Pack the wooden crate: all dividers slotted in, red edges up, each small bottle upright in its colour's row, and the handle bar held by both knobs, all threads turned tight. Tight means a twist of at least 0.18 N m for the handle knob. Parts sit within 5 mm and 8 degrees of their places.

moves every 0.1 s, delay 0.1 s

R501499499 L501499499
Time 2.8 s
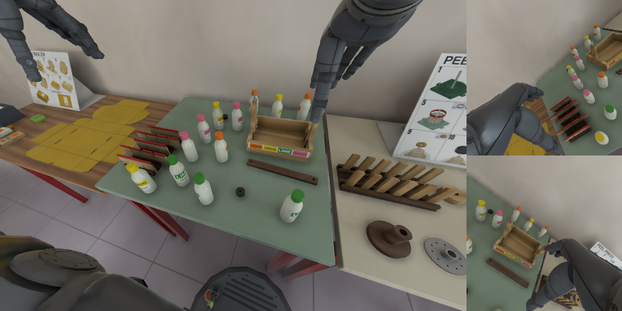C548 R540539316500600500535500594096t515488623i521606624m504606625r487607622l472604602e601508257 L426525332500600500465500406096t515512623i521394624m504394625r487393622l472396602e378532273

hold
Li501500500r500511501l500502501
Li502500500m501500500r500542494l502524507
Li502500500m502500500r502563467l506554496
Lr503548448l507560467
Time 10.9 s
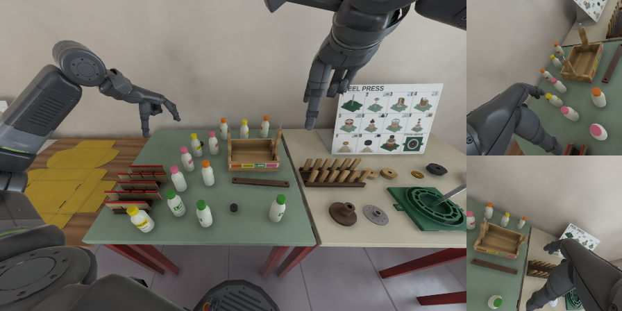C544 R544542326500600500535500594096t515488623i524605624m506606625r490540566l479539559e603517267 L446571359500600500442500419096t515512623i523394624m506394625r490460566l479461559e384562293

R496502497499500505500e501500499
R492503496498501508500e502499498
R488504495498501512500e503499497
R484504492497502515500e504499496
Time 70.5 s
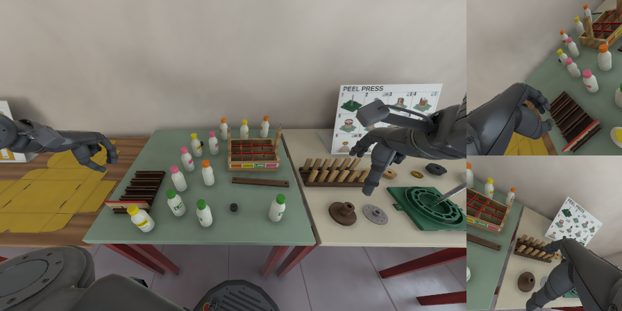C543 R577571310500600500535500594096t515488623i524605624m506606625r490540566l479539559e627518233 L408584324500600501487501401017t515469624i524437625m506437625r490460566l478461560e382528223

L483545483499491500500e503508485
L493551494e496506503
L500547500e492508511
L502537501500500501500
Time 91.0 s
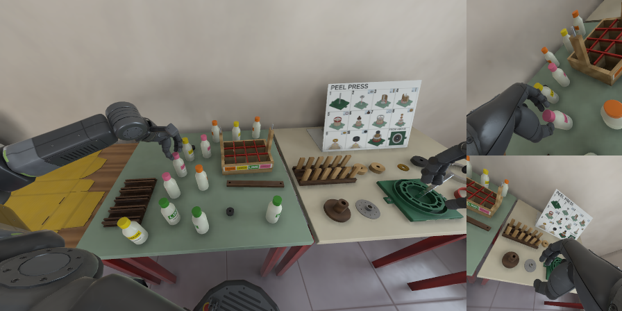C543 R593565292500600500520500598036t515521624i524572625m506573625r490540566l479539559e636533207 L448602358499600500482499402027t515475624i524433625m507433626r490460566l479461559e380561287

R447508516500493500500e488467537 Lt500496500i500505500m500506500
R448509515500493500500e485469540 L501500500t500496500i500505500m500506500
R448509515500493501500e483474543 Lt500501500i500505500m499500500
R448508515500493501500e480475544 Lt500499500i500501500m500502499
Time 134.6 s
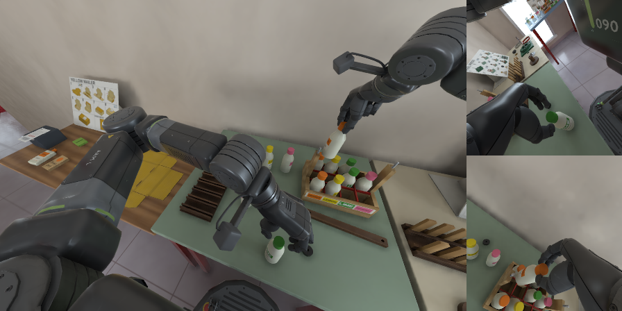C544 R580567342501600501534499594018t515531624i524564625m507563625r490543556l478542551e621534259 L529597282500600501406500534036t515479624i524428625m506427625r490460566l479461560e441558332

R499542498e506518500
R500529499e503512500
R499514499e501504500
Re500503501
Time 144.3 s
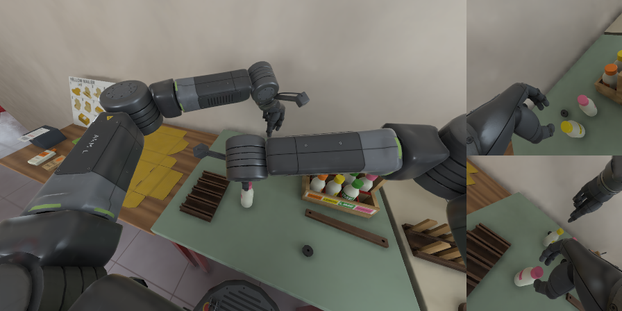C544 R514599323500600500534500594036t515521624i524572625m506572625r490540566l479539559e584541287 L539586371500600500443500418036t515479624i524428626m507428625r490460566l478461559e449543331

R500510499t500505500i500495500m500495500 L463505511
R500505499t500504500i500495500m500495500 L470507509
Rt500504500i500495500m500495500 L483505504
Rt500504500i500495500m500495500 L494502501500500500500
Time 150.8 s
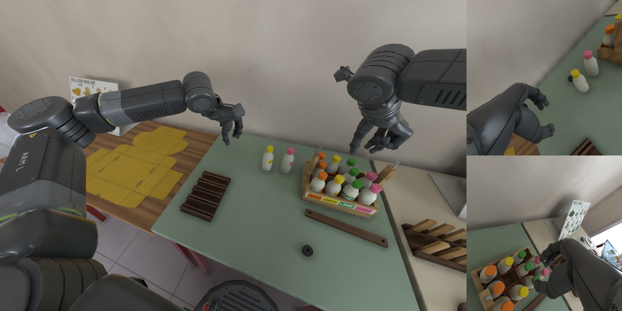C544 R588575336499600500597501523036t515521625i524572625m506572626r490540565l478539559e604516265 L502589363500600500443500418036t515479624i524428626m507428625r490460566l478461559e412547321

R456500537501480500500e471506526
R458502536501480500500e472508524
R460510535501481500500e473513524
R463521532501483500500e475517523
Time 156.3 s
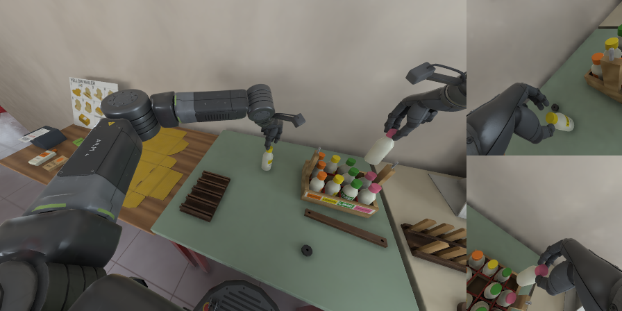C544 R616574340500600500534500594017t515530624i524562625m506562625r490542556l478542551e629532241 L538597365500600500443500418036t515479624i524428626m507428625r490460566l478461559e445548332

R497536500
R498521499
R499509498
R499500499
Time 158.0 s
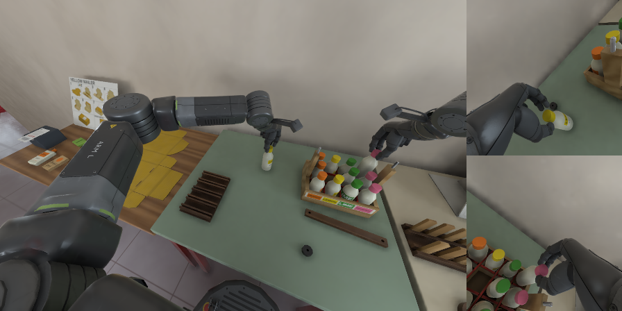C544 R616590340501600500534500594017t515530624i524562625m506562625r490542556l478542551e631537241 L538602365500600500443500418027t515474624i524433625m507432625r490460566l478461559e445551332

R499527499 L499501499t500496500i500504500m500505500
R499525499e501509503 L499499500t500496500i500505500m500505500
R499517499t501509498i499496499m500495498e500505503 Lt500496500i500504500m500505500
R498508499t500503499i500499499m500498499e500502501 Lt500498500i500500499m500501500
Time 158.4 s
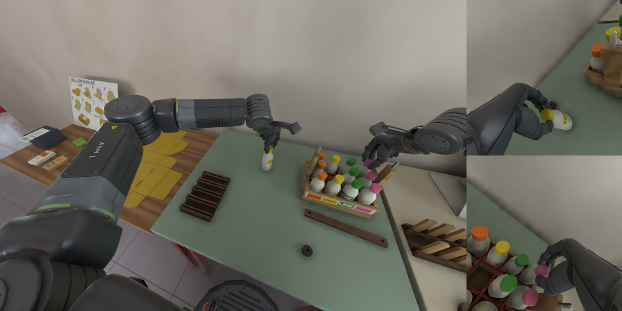C544 R615600340501600500534500594018t515530624i524562625m506562625r490542556l478542551e631541242 L538603365500600500443500418020t515472625i524437626m507437626r490460566l478461559e445551332

R499503499t500499500i500501500m500501500e500502501 Lt501493498i500501499m500501499r500500499
R499499500t500499500i500502500e500500500 Lt501489497i499503499m499503498r500500497l501500497
R499496500t500499500i500502500m500502500e500499499 Lt501489497i499505499m499505498
R498485498t500498500i500503500m500503500e499494499 Li499506499m500506498r500500497
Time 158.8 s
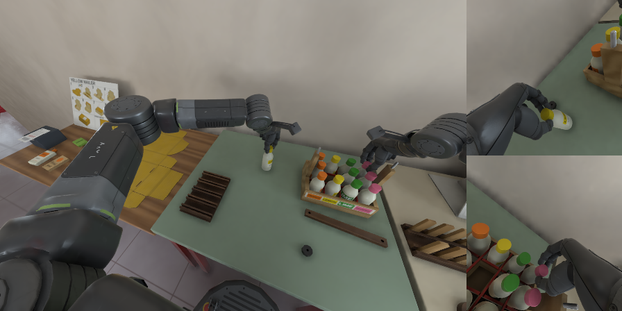C544 R616601341501600500534500594021t515528625i524564625m506564626r490542556l478542551e632541242 L538603366500600500443500418018t515470624i524436625m506437625r490460564l479461557e445552332

R496473494e500490494 L499498499t501490497i499507498r500500497l501499498
R489461485501501500500t500493500i500507500m500508500r500498502l500499502e501485488 L499487499r500500497l501499498
R481461474500502500500t500493500i500508500m500508500r500498506l500499503e502483482 L499473499r500500497l500500498
R473472463500503500500l501497504 L501456498i499505499r500500497l500500498
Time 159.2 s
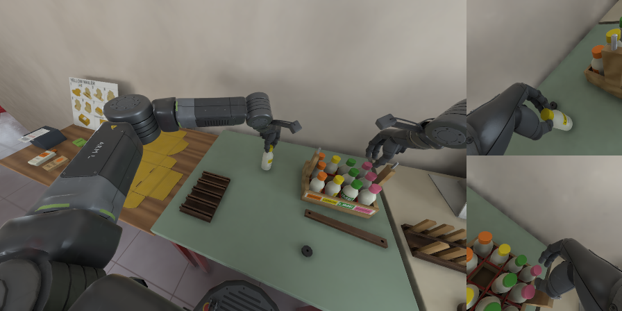C544 R612588335501600501535499594035t514522625i524571625m506572625r490540559l478541553e632535237 L538599365500600500443500418018t515470624i524437625m507437625r490460560l479460554e445549332

R468486456500503500500t501498500i499503500l501499505 L503447498499501500500e506475497
R467500453500503500500r500500502 L508442499499503500500r500499498l500499498e512472497
R467509453499504501500r500500502l500501503 L514444499500505500500e517475496
R469521456499504501500r500500502l500500502 L523450499500509500500e526479496
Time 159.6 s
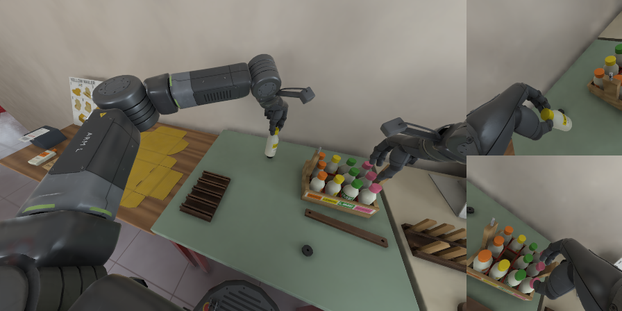C544 R599586316501600501539499592039t515520625i523574625m506574625r490540563l478540558e634534228 L541576365500600500440500420018t515470624i524437625m507437625r491459558l479459552e449538331

R472529461499503501500r500500502 L533455498500512500500t500489497r499499498l500499499
R477542468499502501500r500500502 L543469497500515500500
R482548476499502500500 L549480494501517500500
R488553484e502520512 L549487488501519500500r500498499
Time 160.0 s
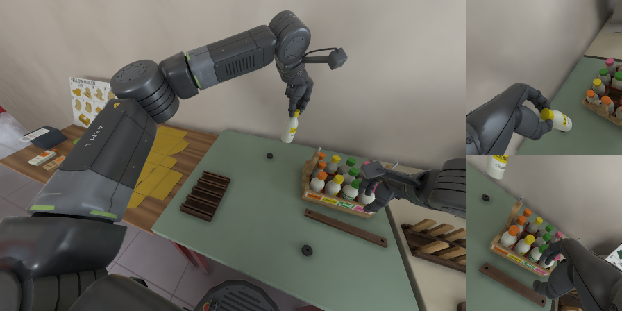C544 R590600305500600501543499590039t515519625i523574625m506574625r490540565l478539559e636538226 L555564365499600499427499431018t515470624i524437625m507437625r490458556l478458551e461534329

R493552491e501520513 L546488482501519499500
R496543495e500517510 L541487475500519499500
R497531498e500513509 L537489468500519499500
R498516499 L533491461500519499500e528496487
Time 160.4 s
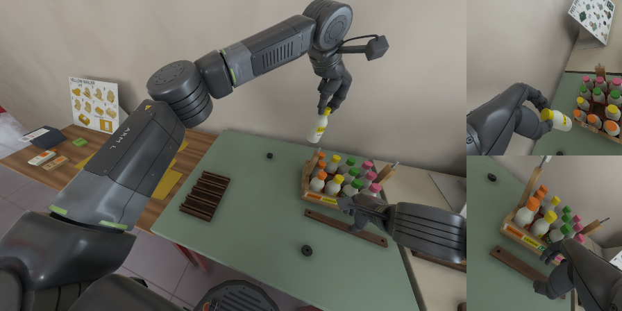C544 R587620301500600500543500590039t515519625i523574625m506574625r490540566l478539559e636547231 L576558354499600499410499457018t515470624i524437625m507437625r490457556l478458551e483533323

L529500458501518499500e521492489
L523517463501515499500e512497494
L517537472500512500500e508511500
L510549483499507500500e503522506
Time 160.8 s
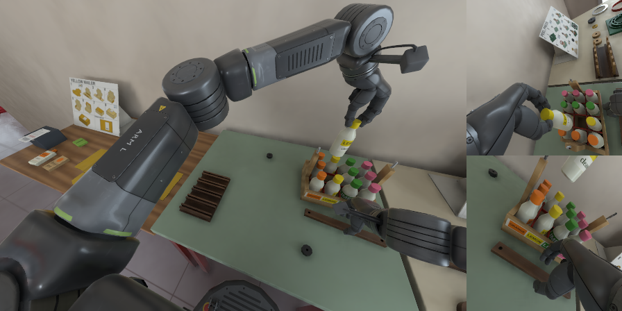C543 R587622301500600500543500590039t515519625i523574625m506574625r490540566l478539559e636547233 L586563341500600501403500476018t515470624i524437625m507437625r490457556l478458551e488532321

R499499501 L505550491499504499500e500525508
L500543496e497523508
L499529498e498518505
L499514497e500511502
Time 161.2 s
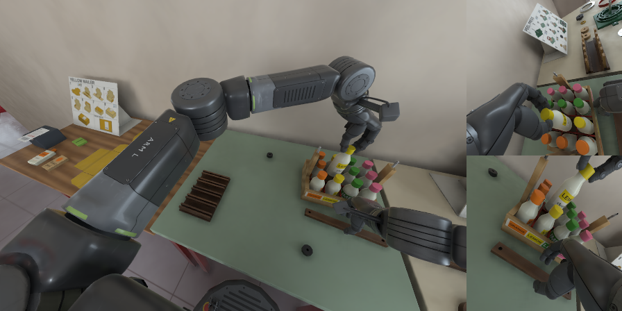C544 R587622301500600500543500590039t515519625i523574625m506574625r490540566l478539559e636547232 L589583337500600500402500482018t515470624i524437625m507437625r490457556l478458551e487542323

L499503498
hold
Lt502490497i499506498
hold
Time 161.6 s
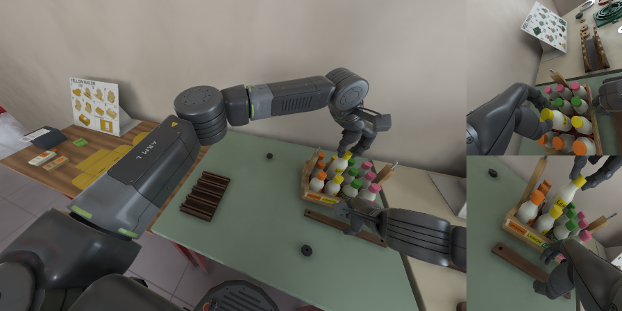C543 R588623301500600500543500590039t515519625i523574625m506574625r490540566l478539559e636547233 L589585337500600500402500482018t515470624i524437625m507437625r490457556l478458551e487544324

L498498499
R499502499 L498499499
R499507499 L497501500500500499500
R500511500t500506500i500496501m500495500 L497505500499501498500
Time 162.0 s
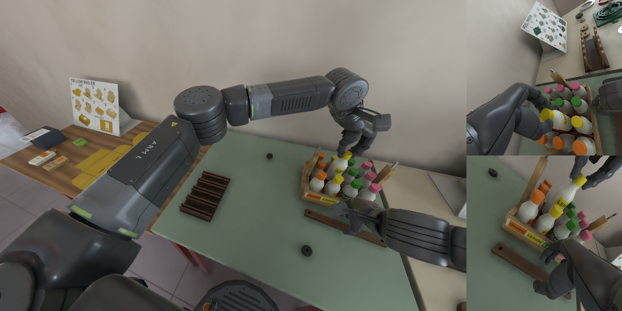C544 R588623301500600500543500590039t515519625i523574625m506574625r490540566l478539559e636548233 L589586337500600500402500482018t515470624i523437625m507437625r490457556l478458551e487544324

R500511500 L497509500
R500508500500501500500t500505500i500495500m500494500 L498516500499500498500
R499504500t500505500i500493500m500494500 L499527499
Rt500505500i500493500m500494500 L499531499
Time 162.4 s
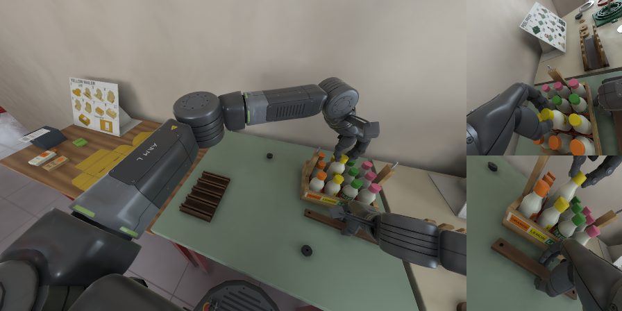C544 R588628301500600500544500590026t515526625i523568626m506567626r490540566l478539559e636550234 L588593338503600498402503482018t515470624i523437625m507437625r490457556l478458551e485549326

Rt500505500i500494500m500494500 L499526499
Rt499500500i500493500m500499500 L498516500t500495499i500503499m500503499
Rt500504499i500497499m500498499 L498508499t500499500i500501500m500501500
Rt501509497i499496498m500496498r500500498l501500499 Lt500501500i500499500m500499500
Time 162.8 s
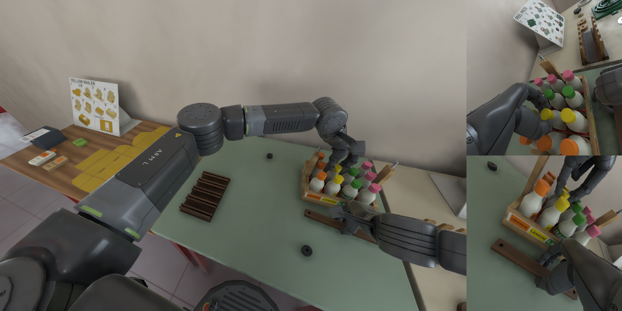C544 R588628301500600500544500590021t515527625i524563627m506564626r490540566l478539559e636550234 L588601338503600498402503482018t515471624i524437625m507437625r490457556l478458551e485554326

Rt501515496i499495498m500495498r500500497l501500497 Lt500501500i500498500m500498500
Rt501513496 L498493500t500502500i500497500m500497500
Rt501512497i499494498r500500497l501500497 L497480499t500503500i500497500m500497500e499488500
R499493499m499494498r500500497 L488469495500498500500t500504500i500496500m500494500r500501501l500500501e490479503
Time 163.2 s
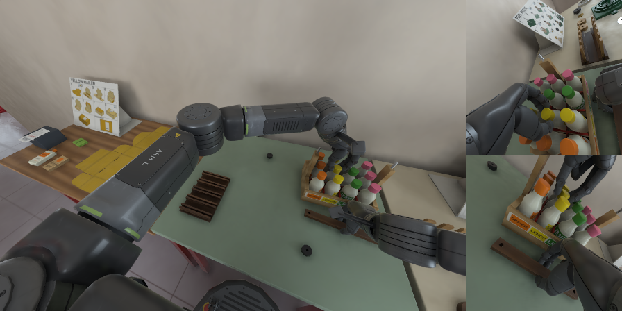C544 R588628301500600500544500590019t515529624i524563626m507564625r490540563l479539557e636550234 L588600338503600498402503482023t515473624i524434625m507435625r490457556l478458551e485554326

R499484499l500500498 L475465489500494501500t500508500i500492500m500491500r500502504l500501504e477471505
R499476499r500501497l500500498 L462471483501492501500t500506500r500501503l500501503e465473508
R498474499 L453483479501490501500r500502506l501502505e458477508
R498481499r500501497l500501498 L449496478500489502500r500500504l500500503e458485507
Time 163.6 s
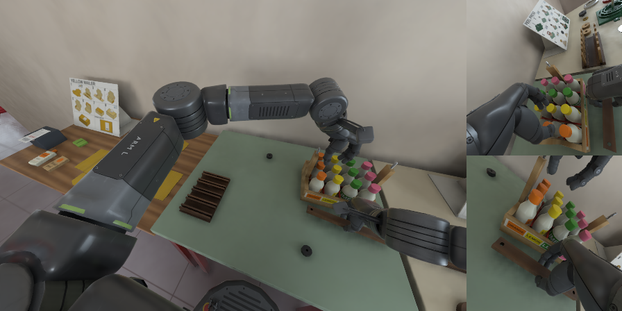C544 R588620301500600500544500590019t515529624i523563626m506563625r490541559l479540554e636547232 L574588331502600500404502472040t515480624i524426625m507426625r490459560l478460555e471541329

R499488501 L450496478500489502500t500501500r500500504l500500503e460483503
L457501480500490502500r500500502l500500502e467487501
Rr500501499l500501499 L467502485500493502500r500500502
L480503490500496501500r500500502
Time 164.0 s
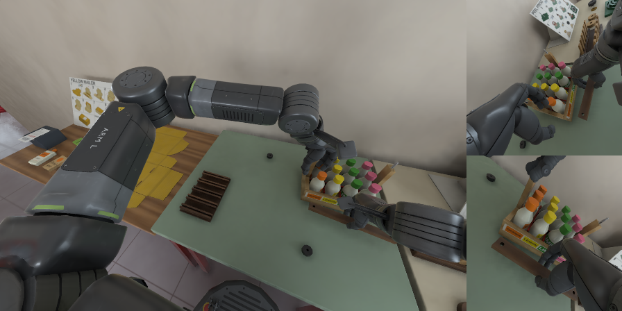C544 R588618301500600500544500590019t515529624i523563626m506563625r490541557l478541552e636546231 L558588324500600500409500459041t515481624i524426625m507425625r490459564l478460558e457536330

L491501496500498501500l501500501
Rr500501499l500501499 Lr500501501
Ll500501501
hold
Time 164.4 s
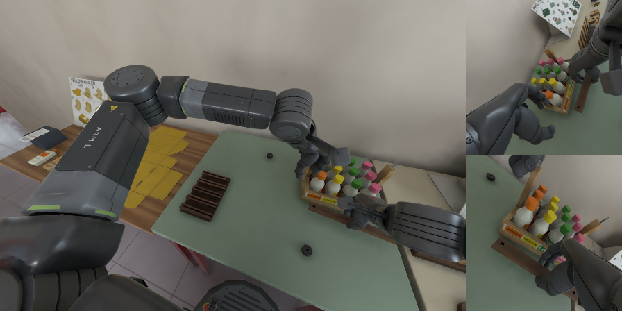C544 R588618301500600500544500590019t515529624i523563626m506563625r490542556l478542551e636546231 L555589323500600500410500457041t515481624i524426625m507425625r490460566l479461559e456536330

R498491500 L495495500
R498479501 L491489502
R499465503 L482490505l501500500
R500453507500499500500 L470498509
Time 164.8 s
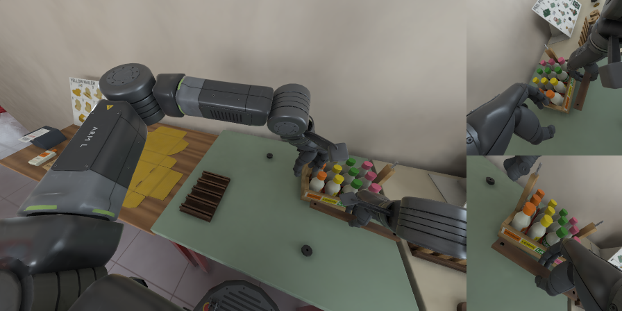C544 R588613302500600500544500590019t515529624i523563626m506563625r490543556l478542551e636544230 L553586324500600500410500457041t515481624i524426625m507425625r490460566l478461560e454535330

R502447514500498499500e495475496 L467505511
R502447521 L473507509
R504451528499498498500 L485506505
R506455534499496498500 L494503502
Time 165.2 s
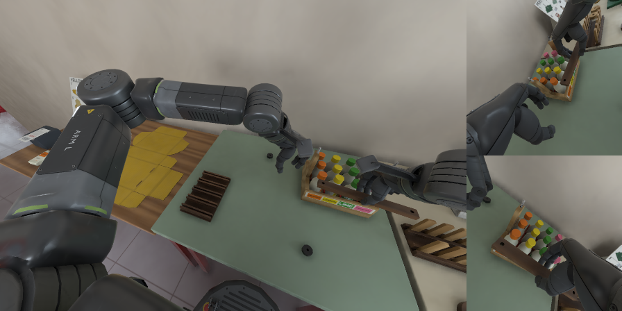C544 R590590310502600500542500591019t515529624i523563625m506563625r490543556l478542551e634533230 L542588328500600500410500457041t515481624i524426625m507425625r490460566l479461560e442538330

R507461540499496498500
R507467545500496498500e485484527
R506476545500496497500e485487527
R506488540500496497500e486494527
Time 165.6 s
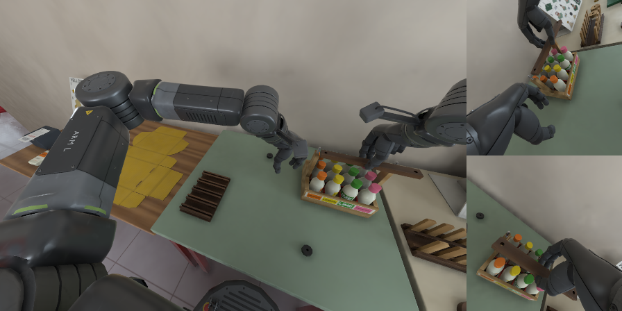C544 R593576328504600498536500593019t515529624i523563625m506563625r490543556l478542551e628527240 L542589328499600500410500457041t515481624i524426625m507425625r490460566l479461560e441538330

R504499529500497498500e491500520
R502506514
R501508502
hold
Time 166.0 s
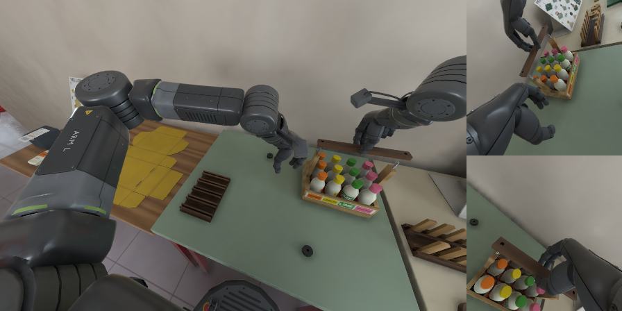C544 R594577336506600498533500594019t515529624i523563626m506563625r490543556l478542551e625527245 L542589328499600500410500457041t515481624i524426625m507425625r490460566l479461560e441538329

hold
hold
hold
R498500499 L501500490
R498501499500499500500 L505501479e508494500
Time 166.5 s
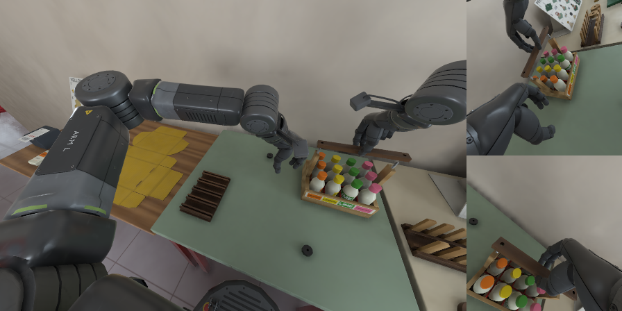C544 R595578335506600499534499594019t515529624i523563625m506563625r490543556l478542551e626527245 L542589328499600500410500457041t515481624i524426625m507425625r490460566l479461560e442538330

R499502498 L509505465
R500502498 L512510456
R499502499 L513513452
R499502500 L513513452
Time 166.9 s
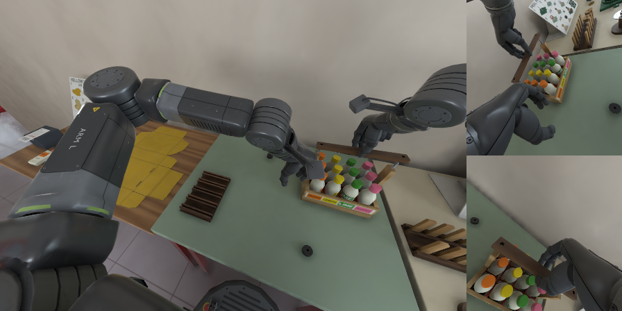C544 R594579335506600498533499594019t515529624i523563625m506563625r490543556l478542551e626528246 L546592313499600500410500457041t515481624i524426625m507425625r490460566l479461560e451537330

R499502500500500501500 L512516453e538502499
R499502499 L511520455499500499500e538505498
R499501499 L510528459e538512497
R499500499501500500500 L509534464e538520497
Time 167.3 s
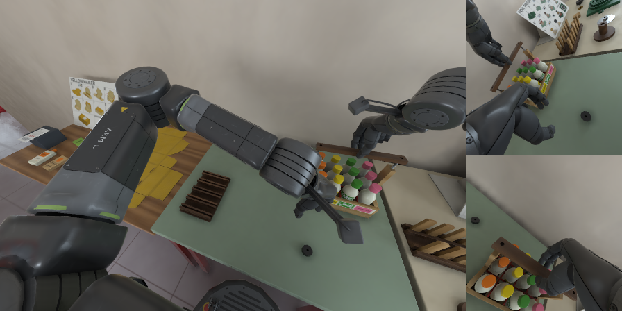C544 R594581335505600498533500594019t515529624i523563626m506563625r490543556l478542551e626529246 L551599294500600500410500457041t515481624i524426625m507425625r490460566l479461560e467538329

R499500499501500501500 L506540474e532524497
R499501499 L503542483e522529499
R498500500 L501536490e515527499
R498499501500499500500 L500527495
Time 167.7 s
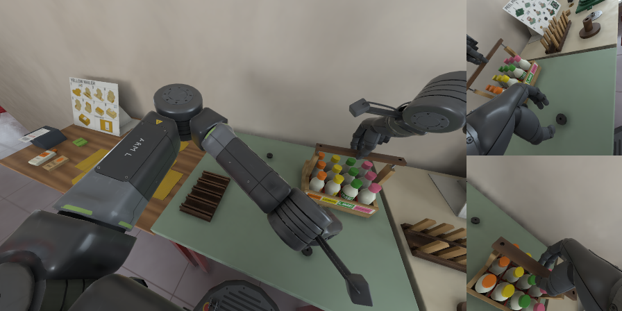C544 R594582335504600499533500594019t515529624i523563626m506563625r490543556l478542551e626529245 L554614285500600500410500457041t515481624i524426625m507425625r490460566l479461560e475547329

R499499500 L499514499
R499499499500501501500
R499500498t500511497
R498500498501501500500
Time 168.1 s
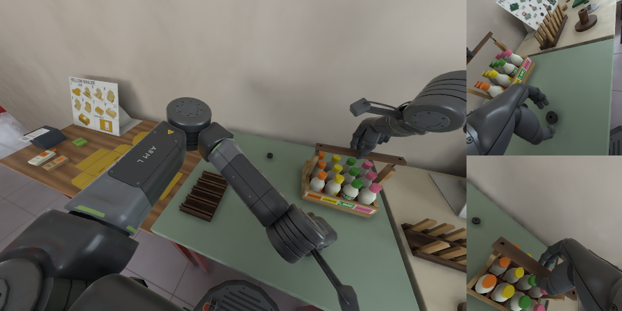C544 R594582335503600499533500595019t515529624i523563625m506563625r490543556l478542551e627529245 L554621284500600499410500457041t515481624i524426625m507425625r490460566l479461560e478552329

R499500499501500500500
hold
hold
hold
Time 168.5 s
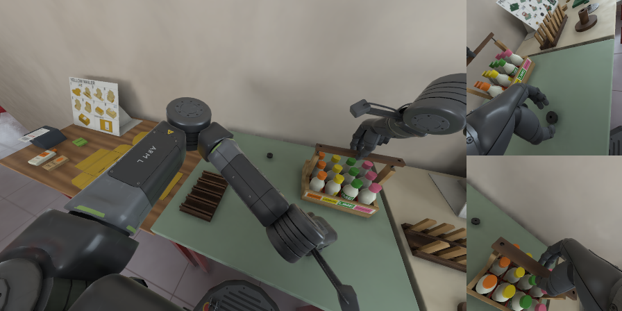C544 R594582335503600500533499594019t515529624i523563625m506563625r490543556l478542551e627530245 L554621284500600499410500457041t515481624i524426625m507425625r490460566l479461560e478552329

R499504499 L498505500
R499510500499500500500 L498511500t500497500i500503500m500503500
R498511500 L499514500t500495500i500505500m500505500
R498507500t500509498i500496499m500496498 L499511500501500500500i500505500m500505500
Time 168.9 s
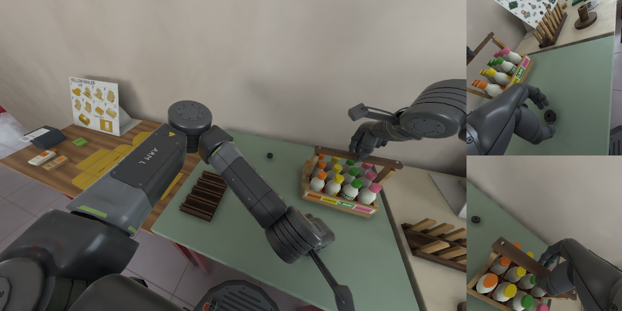C544 R594586335503600499533500594019t515529624i523563625m506563625r490543556l478542551e627531246 L554625284500600499410500457035t515479624i524428625m507428625r490460566l479461560e478555329

R498504499t500503499i500499499m500499499 L499507500t500496500i500505500m500505500
Rt500499500i500501500m500501500 Lt500496500i500505500m500505500
R499500499t500499500i500501500m500501500 Lt500496500i500505500m500505500
R499497499t500498500i500502500m500502500 Lt500496500i500505500m500505500
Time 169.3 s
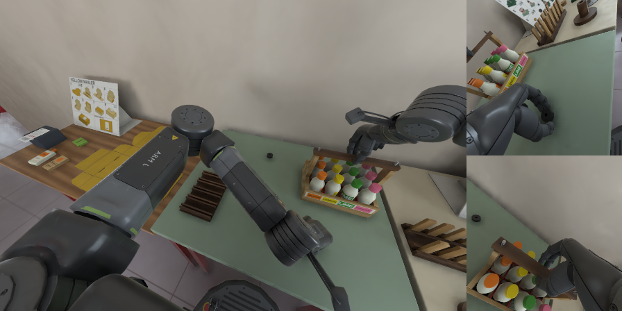C544 R594587335503600499533500594022t515527624i524565625m506565625r490543556l478542551e627532246 L554627285500600500410500457024t515474624i524434625m507435625r490460566l479461560e478557329

R500488497t500498500i500502500m500502500 Lt500496500i500505500m500505500
R503479493t500498500i500502500m500502500e502492490 Lt500499500i500501500m500501500
R511477480501499501500t500493500i500508500m500508500r500500503l501498503e508494476 Lt500494499i499502499m500502499r500500499l500500499
R519482467500498501500i500508500m500508500r500499503l500499503 L498498499t501489497i499504498m499503498r500500497l500500498
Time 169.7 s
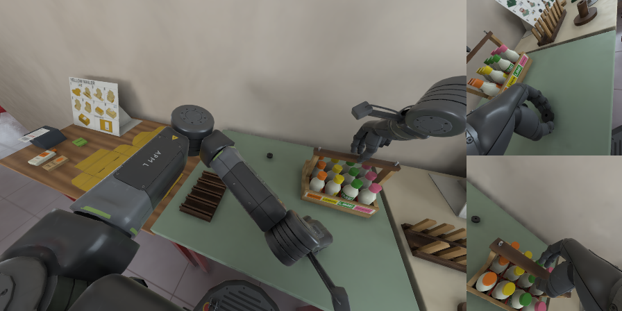C544 R596582333503600499533500594027t515525624i524567625m506567625r490543556l478542551e628531244 L554627284500600500410500457023t515474625i524436626m507436626r490460566l479461560e478557329

R525490459500498501500i500506500m500506500r500498507l500499503 L499487499500498500500t501487496i499506498m499505497l501500497
R527496457500497501500r500500504l501497504 L499473499500495500500r500500497e501481499
R527499457r500500504l501498504 L499458501500492500500t501489497i499507498m500506498r500500497l501499497e502471497
R526501457500498501500 L500449503500490500500r500500497e501466496
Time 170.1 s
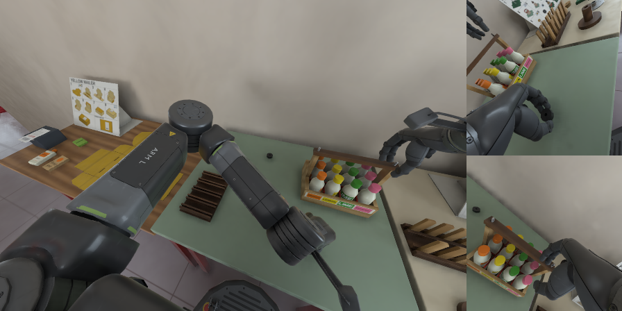C544 R606579317501600500530500596040t515519624i524574625m506575625r490541562l479539556e634534226 L554621285500600500412500453020t515472624i524436625m506437625r490460562l479461557e478554329

R523509461500498501500r500500502l500500502 L501446508500488500500r500500497l500500498e499465495
R520518466500498500500r500500502 L503445514500486500500r500500497l500500498
R512522479l500500502 L505449522500484500500
R504521491r500499501 L507454530500482500500r500499498l500499498
